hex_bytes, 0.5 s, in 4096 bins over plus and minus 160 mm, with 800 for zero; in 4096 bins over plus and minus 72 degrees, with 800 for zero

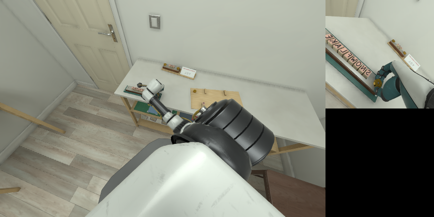R -45 668 543, 0 100 0, 15 0 99, 19, tips 12 29 124, 25 62 125, 6 64 124, -10 43 56, -22 42 51. Base. Head -43 58. Camera 708, 0 85 52, 100 0 0

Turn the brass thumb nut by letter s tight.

8148047FD8007FEAAAF6880D8117FE8008008008087EF802800800800800800800800800800800800
